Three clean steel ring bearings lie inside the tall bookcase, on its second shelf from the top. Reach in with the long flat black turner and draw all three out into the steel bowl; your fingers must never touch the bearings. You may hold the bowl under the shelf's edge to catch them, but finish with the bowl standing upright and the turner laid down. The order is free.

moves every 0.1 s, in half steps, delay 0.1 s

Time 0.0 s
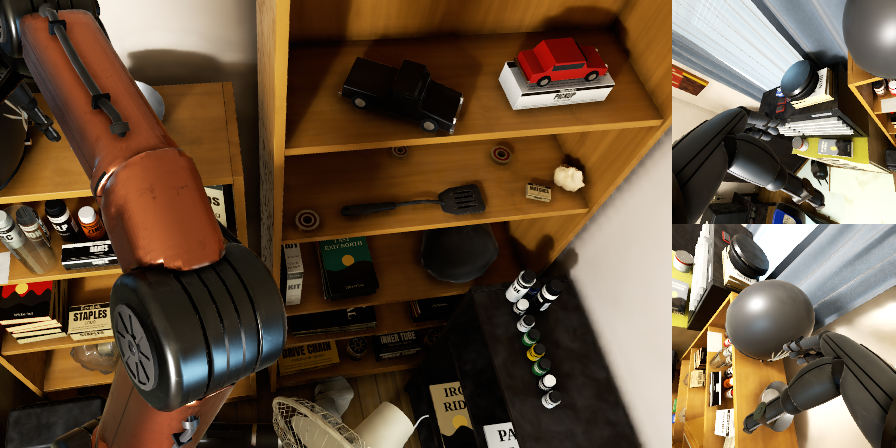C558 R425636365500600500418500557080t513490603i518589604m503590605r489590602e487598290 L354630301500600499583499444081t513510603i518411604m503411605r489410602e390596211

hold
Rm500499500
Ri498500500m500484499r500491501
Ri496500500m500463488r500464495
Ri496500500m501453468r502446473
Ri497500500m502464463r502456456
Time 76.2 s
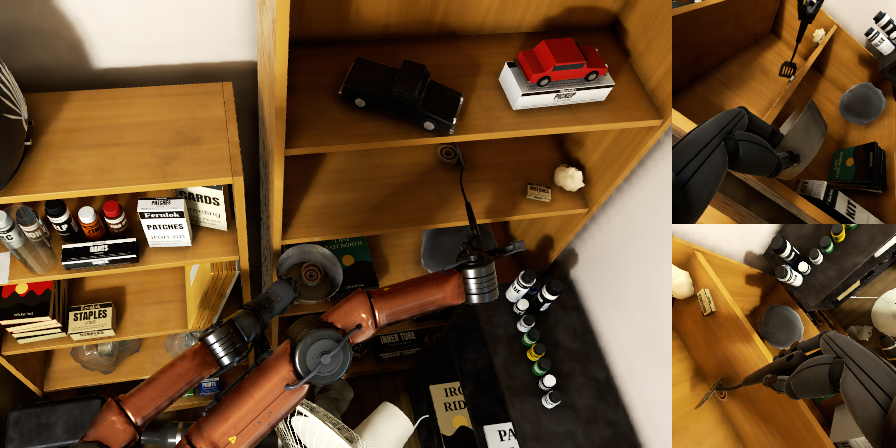C558 R595755408498515599536593487001t516532605i520563609m506527573r491536547e516731333 L507789381532585542448553433000t512467604i517457606m502458605r490455601e429754287

R487496491500484500500
R487496491500486502500
R487496489500486502500
R485496487498486502500
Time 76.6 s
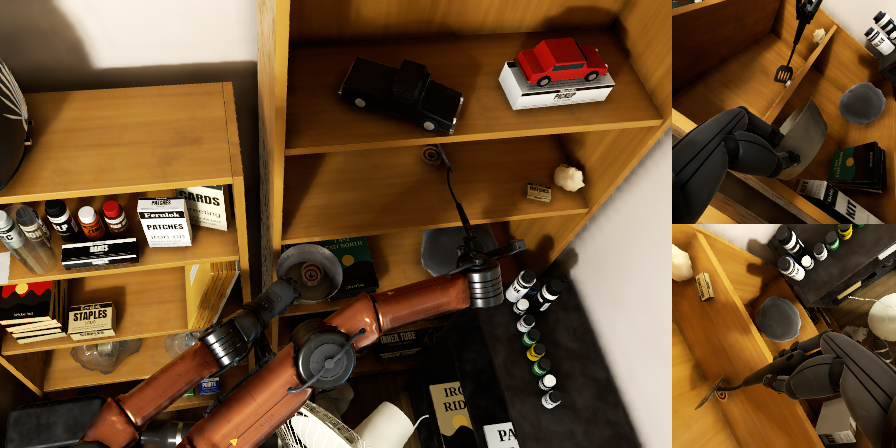C558 R592755406487515598536593491001t516532605i520563609m506527573r491536547e518730331 L507789381532585542448553433000t512467604i517457606m502458605r490455601e429754287

R485498487498488504500
R485498487498488504500
R485498485500488504500
R487496485500488504500
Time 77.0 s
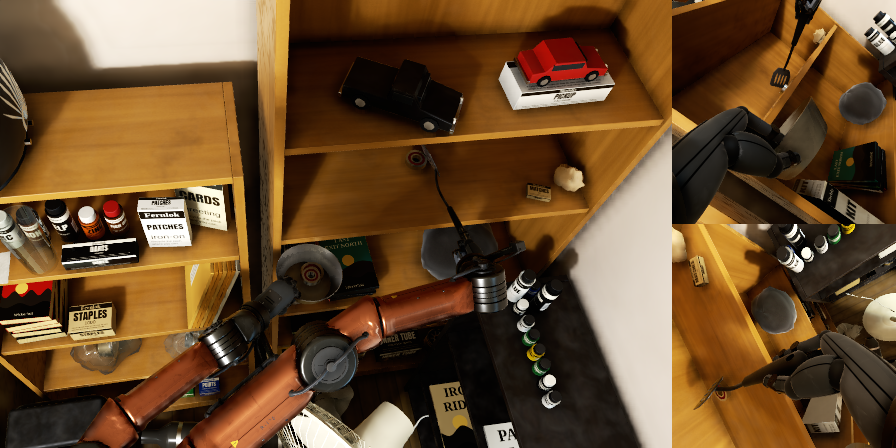C558 R589755404479515596534594493001t516532605i520563609m506527573r491536547e518730330 L507789381532585542448553433000t512467604i517457606m502458605r490455601e429754287

R487496487498490504500 Li498521489r500502499
R487500487498490504500
R489498491498492502500
R493498495
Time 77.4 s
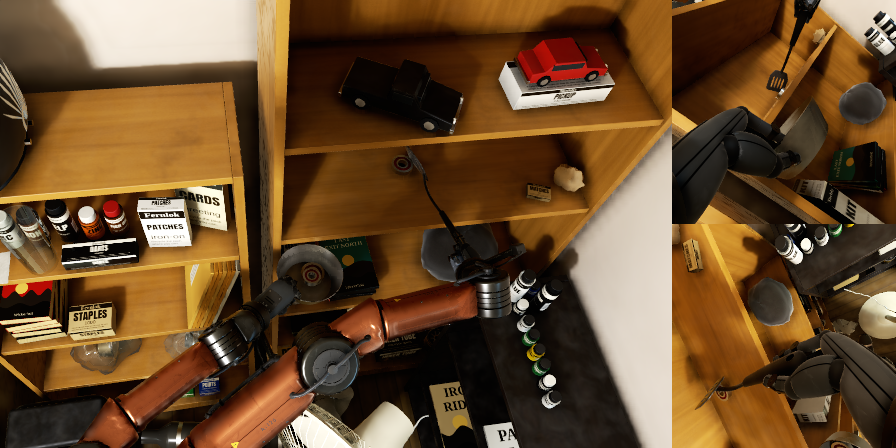C558 R586755402472516595532594494001t516532605i519563609m506527573r491536547e519729329 L507789381532585542448553433000t512467604i518457606m502458605r490454601e429754287

R496498496500498502500
hold
hold
hold
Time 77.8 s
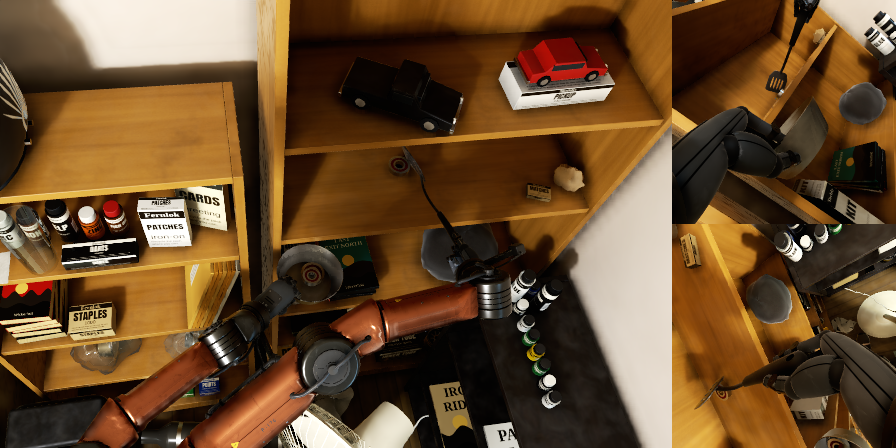C558 R586755401471516594532595494001t516532605i519563609m506527573r491536547e519729329 L507789381532585542448553433000t512467604i518457606m502458605r490454601e429754287

R498500498500498498500
R496500498
R494498501500496498500
R494498499502494496500
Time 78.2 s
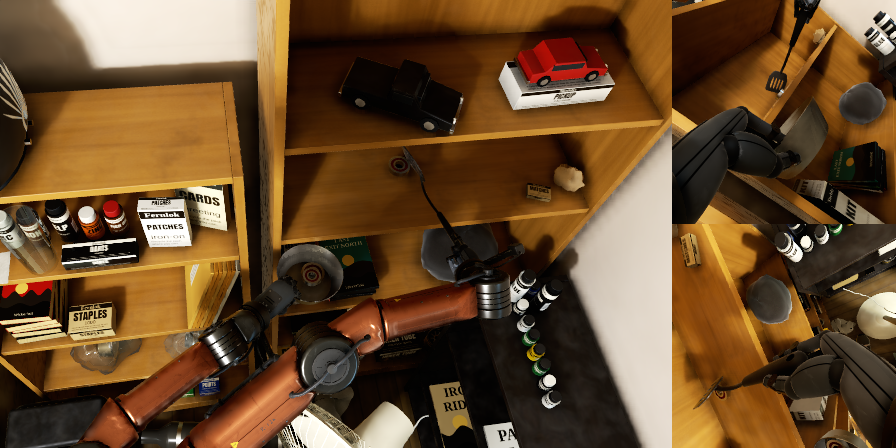C558 R585755402470516594533594494001t516532605i520563609m506527573r491536547e519729330 L507789381532585542448553433000t512467604i518457606m502458605r490454601e429754287

R492500497502492498500
R487498495500490500500
R487498491500488500500
R487498491500486500500
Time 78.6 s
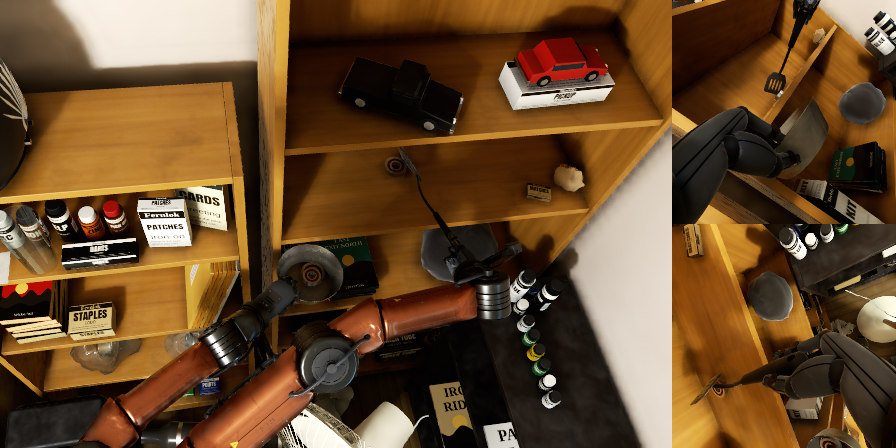C558 R583755401464516592535594497001t517532605i520563609m506527573r491536547e519729329 L507789381532585542448553433000t512467604i518457606m502458605r490454601e429754287

R485498491500486500500
R485498489500488500500
R485498489500488502500
R483498488500486502500
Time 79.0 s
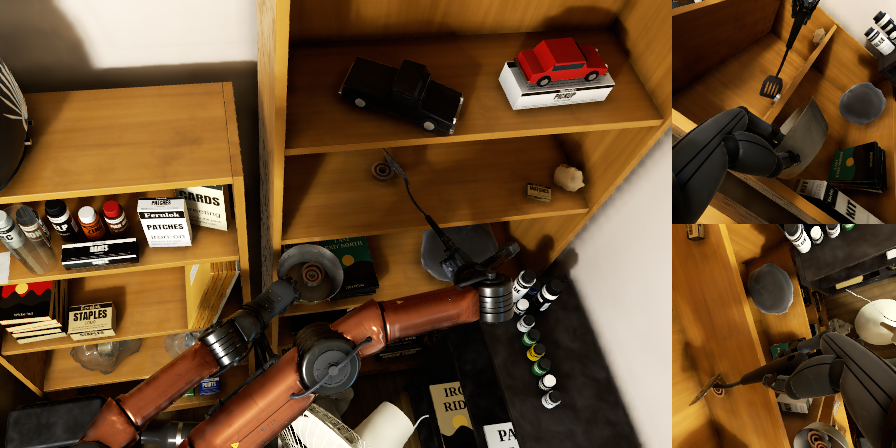C558 R580755399456516588534594500001t517532605i520563609m506527573r491536547e519729329 L507789381532585542448553433000t512467604i518457606m502458605r490454601e429754287

R485500485500486500500 Lt503468482
R487498485500486500500
R489498485500486500500
R488498483498488500500
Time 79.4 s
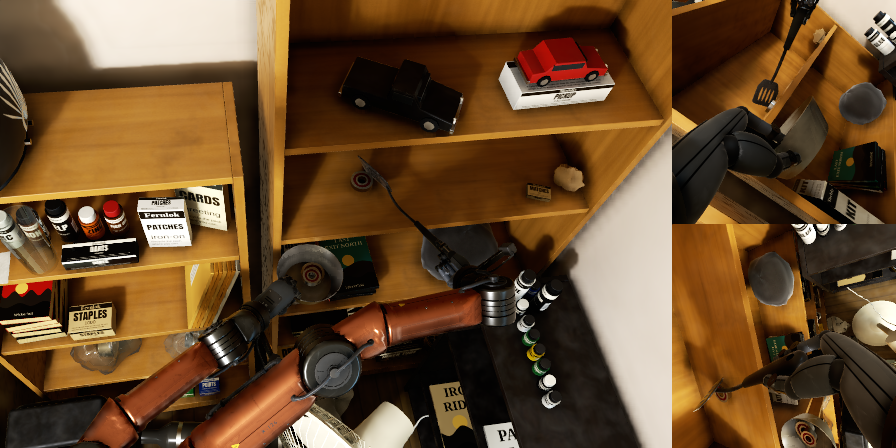C558 R577755396447516584534594503001t516532605i519563609m506527573r491536547e520729328 L507789381532585542448553433000t512467604i518457606m502458605r490454601e429754287

R488498483498488502500
R488498483500488500500
R488500481500488500500
R488498483500486500500
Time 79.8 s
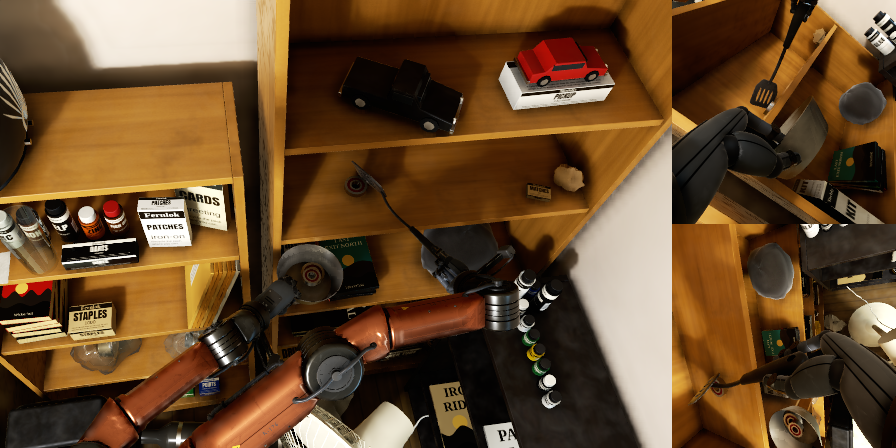C558 R574755392441516579533594505001t517532605i520563609m506527573r491536547e520728327 L507789381532585542448553433000t512467604i518457606m502458605r490454601e429754287

R488496481500486500500
R488498481500488502500
R488496483498488500500
R491494485498490500500
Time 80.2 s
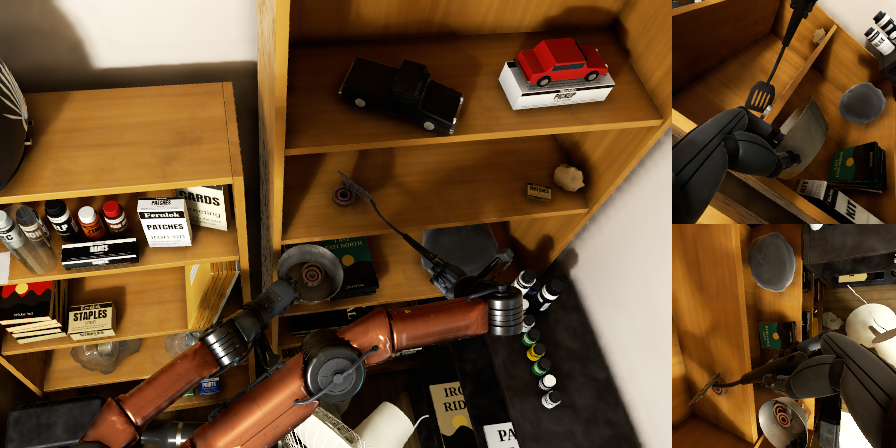C558 R572755389434517573533594508001t517532605i520563609m506527573r491536547e521728326 L507789381532585542448553433000t512467604i518457606m502458605r490454601e429754287

R493496487498492500500
R495496490
hold
R496498498500498500500
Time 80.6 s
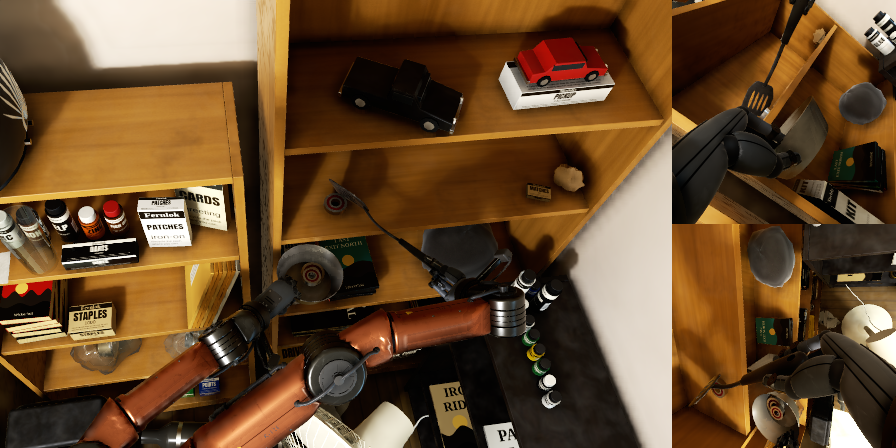C558 R571754387432517571532594508001t517532605i520563609m506527573r491536547e522728325 L507789381532585542448553433000t512467604i518457606m502458605r490454601e429754287

hold
hold
hold
R498498498500498498500
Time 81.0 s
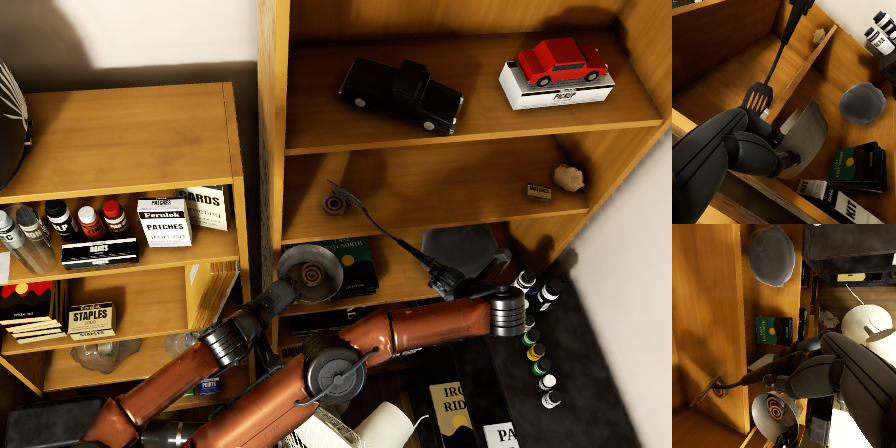C558 R571754387432517571532594508001t517532605i520563609m506527573r491536547e521728326 L507789381532585542448553433000t512467604i518457606m502458605r490454601e429754287

R498498498502496498500 L500496498500500500500
R496496498502492498500 L500496498500498500500
R492496497500490496500 L500496498498498500500
R489496493500490496500 L502496496498498502500
